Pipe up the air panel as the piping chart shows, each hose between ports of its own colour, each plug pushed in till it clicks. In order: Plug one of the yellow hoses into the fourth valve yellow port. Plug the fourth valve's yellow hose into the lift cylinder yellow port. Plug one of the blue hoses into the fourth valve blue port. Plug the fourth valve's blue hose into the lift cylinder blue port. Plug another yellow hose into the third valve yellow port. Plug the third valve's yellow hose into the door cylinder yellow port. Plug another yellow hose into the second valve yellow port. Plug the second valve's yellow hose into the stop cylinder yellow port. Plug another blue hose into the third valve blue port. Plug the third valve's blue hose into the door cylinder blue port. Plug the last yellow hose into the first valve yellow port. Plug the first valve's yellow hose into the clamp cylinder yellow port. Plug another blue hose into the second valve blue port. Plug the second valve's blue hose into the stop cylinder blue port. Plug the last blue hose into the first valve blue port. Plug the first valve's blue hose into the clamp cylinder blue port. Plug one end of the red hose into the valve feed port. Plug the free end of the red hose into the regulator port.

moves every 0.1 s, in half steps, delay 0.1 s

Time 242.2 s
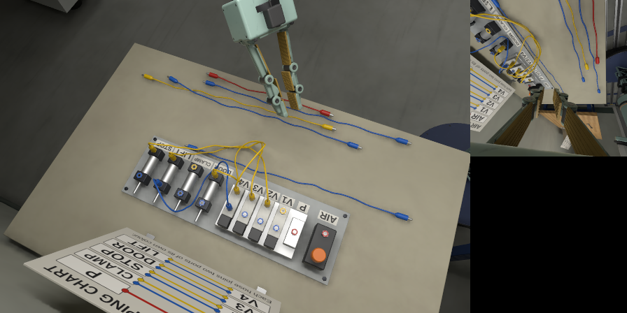C567 R521659347532572438582511556027e591533388

R608540491505466492500
R605548492505464492500
R599558490507464490500
R594566491505464492500
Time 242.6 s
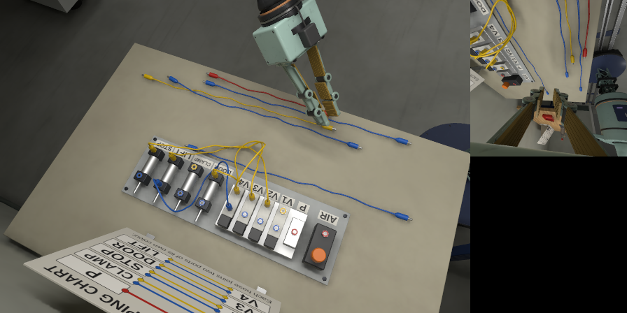C567 R546670344549572450566507575027e592530381

R585576493505464492500
R575584494504464493500
R556594494506468494500
R541594496506476494500
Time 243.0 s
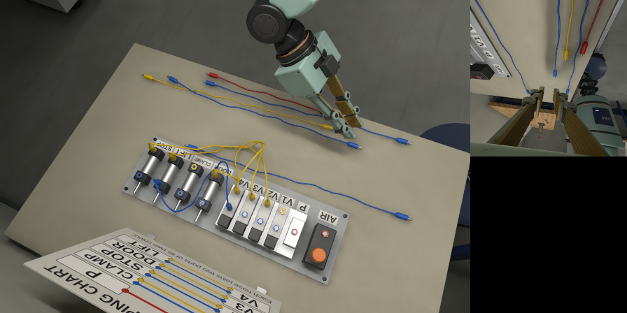C567 R560685343560571463549504587027e589535375

R522574495507484497500
R511546498504490500500
R506520499
hold
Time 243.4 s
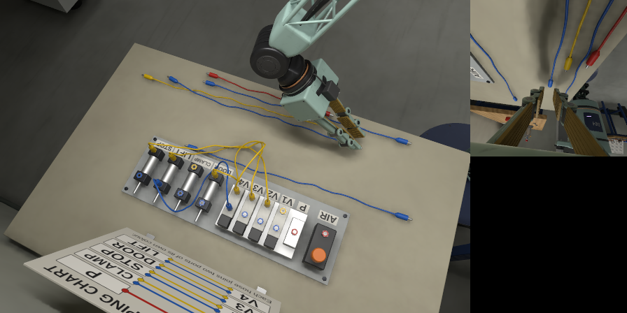C567 R565698342565570472540500592027e582546369

hold
hold
R499512502500500500493
R499524502
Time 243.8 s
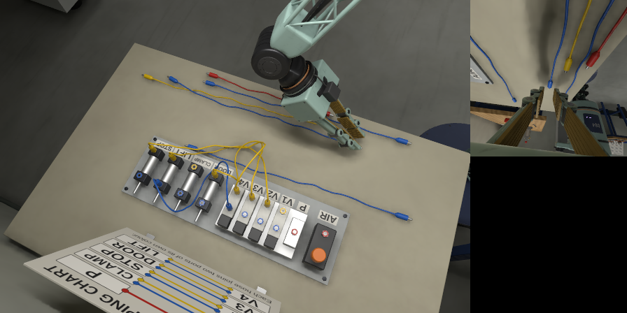C567 R565699342565571472540500592027e583546368

R497526501
R500518500
R500510500
R500506500
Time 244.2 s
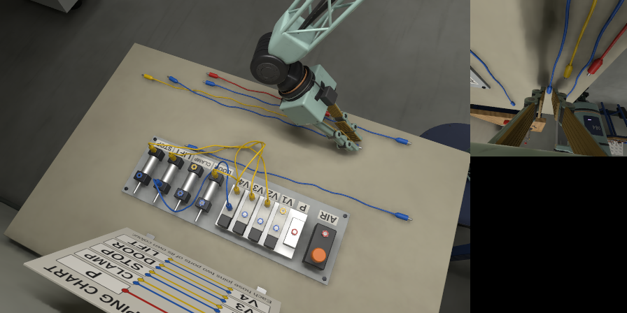C567 R565704343565570472540500592020e581550368

hold
R500502500500500500480
R500500500
hold
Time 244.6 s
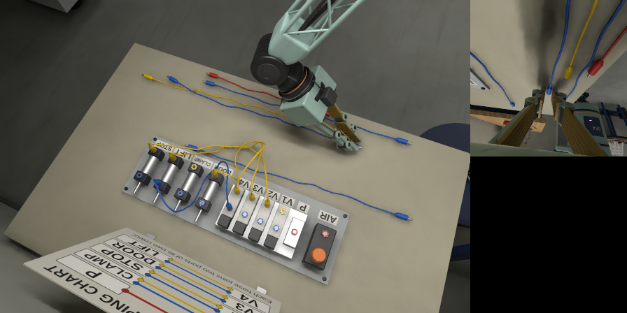C567 R564704343565570472540500592013e580550368

hold
hold
hold
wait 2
R498478499501502506500
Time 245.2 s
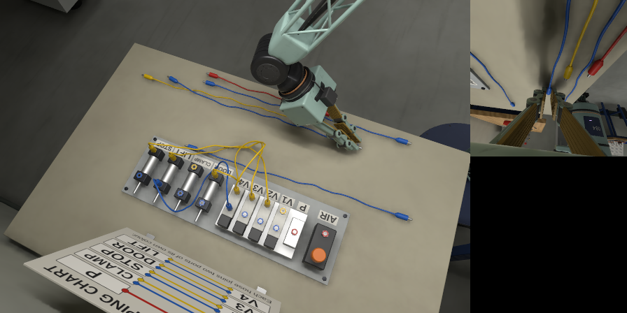C567 R564704343565570472540500592012e580550368

R494454494505504510500
R482430484514504519500
R468424472524504522500
R459424464528502523500
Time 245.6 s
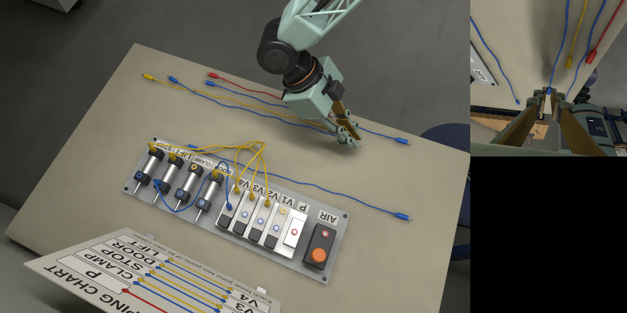C567 R561691339555580476543497590012e590534364

R452434460529500526500
R446442455529500526500
R439444451526500526500
R432448447524502530500
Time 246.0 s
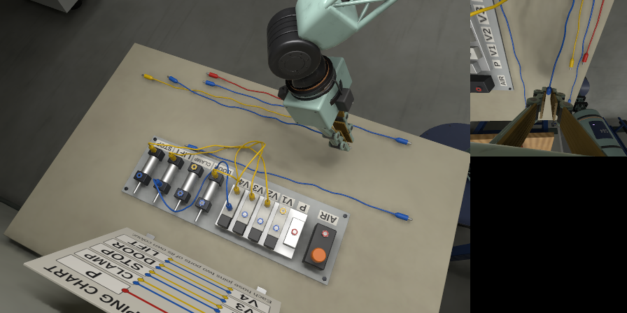C567 R551679332542590491545488588012e599523354

R430452443521502530500
R425454440520502532500
R422460440518504531500
R420464439518504531500
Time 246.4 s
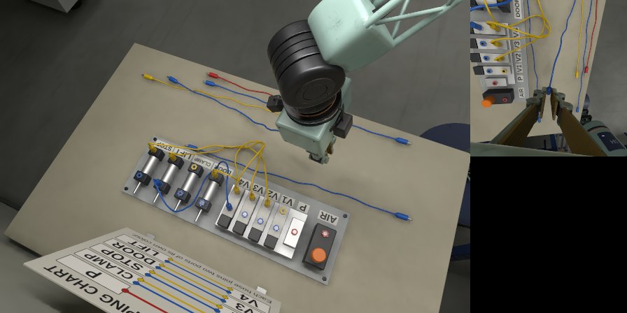C567 R534668318520598507551484584012e608516338

R419470438517502532500
R418474435518502535500
R421480437518502538500
R425488442518500538500
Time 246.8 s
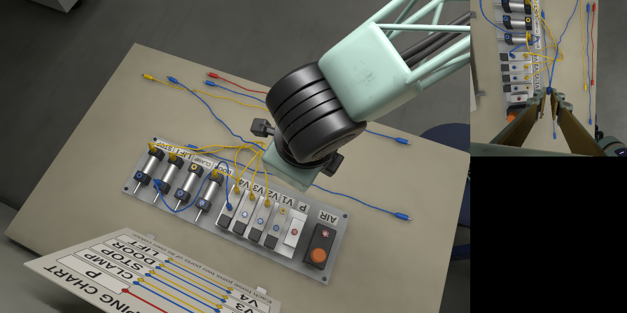C567 R517662305499598519557485581012e611517326

R432494447518500538500
R436502452516500539500
R444510454516498539500
R454522461516498539500
